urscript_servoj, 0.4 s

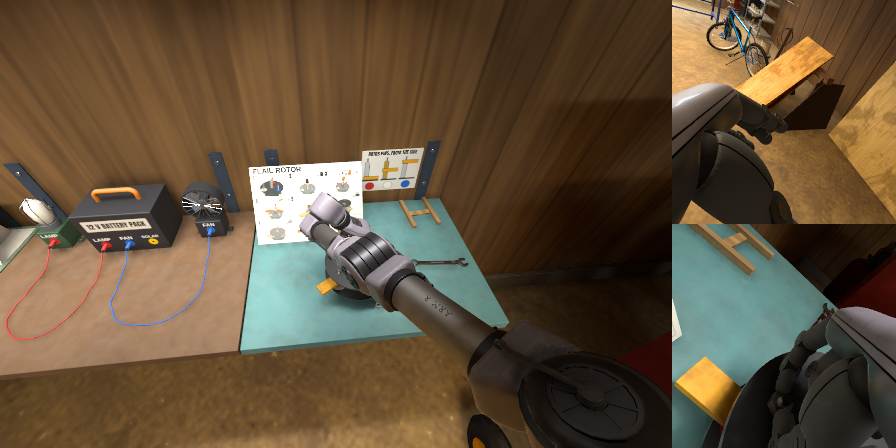R joints 59 27 5 -22 -81 115, 483 -651 122, 0 0 -100, -69 -72 0, 6, tips 13 31 109, 22 58 110, 5 45 63, -12 43 55, -28 40 51. L joints 46 6 103 -55 -106 98, 538 460 521, 71 41 -57, 50 -87 0, 96, tips 15 12 123, 26 -105 124, 5 -106 125, -16 -106 122, -40 -102 103. Torso joints 577. Base. Head -58 45. Camera 203 -69 853, 37 -60 -71, -85 -53 0
servoj([1.0346, 0.4630, 0.0892, -0.3765, -1.4159, 2.0111]) # right
rq_move(240) # right
set_thumb([0.013, 0.031, 0.109]) # right
set_index([0.022, 0.058, 0.110]) # right
set_middle([0.005, 0.045, 0.063]) # right
set_ring([-0.012, 0.043, 0.055]) # right
set_little([-0.028, 0.040, 0.051]) # right
servoj([0.8009, 0.1055, 1.8029, -0.9652, -1.8502, 1.7166]) # left
rq_move(0) # left
set_thumb([0.015, 0.012, 0.123]) # left
set_index([0.026, -0.105, 0.124]) # left
set_middle([0.005, -0.106, 0.125]) # left
set_ring([-0.016, -0.106, 0.122]) # left
set_little([-0.040, -0.102, 0.103]) # left
set_torso([0.577])
set_base([0.000, 0.000, 0.0000])
set_head([-1.0157, 0.7842])

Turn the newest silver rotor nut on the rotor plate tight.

servoj([1.0265, 0.4633, 0.1053, -0.3704, -1.4257, 2.0109]) # right
rq_move(216) # right
set_thumb([0.014, 0.024, 0.109]) # right
set_index([0.023, 0.065, 0.110]) # right
set_middle([0.005, 0.045, 0.064]) # right
set_ring([-0.012, 0.042, 0.056]) # right
set_little([-0.028, 0.040, 0.052]) # right
set_base([0.000, 0.000, 0.0004])
